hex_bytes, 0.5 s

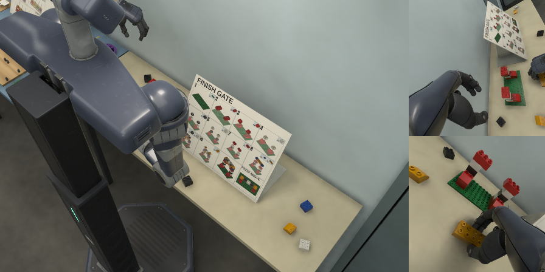R -249 1311 1016, 0 100 0, 65 0 76, 31, tips 15 23 124, 24 70 125, 6 69 125, -10 40 66, -22 39 60. L -274 1016 1246, 0 100 0, -97 0 22, 42, tips 15 -18 125, 24 -75 125, 6 -75 125, -10 -41 66, -21 -39 59. Base. Camera 1328, 0 80 60, 100 1 0

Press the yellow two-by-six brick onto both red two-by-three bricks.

80180674B800800800CED80E8917DE8017D07F68017C87EC8008008007FE8017F38008008008008008008F7800800800800800800800800800800800800800800800800800800
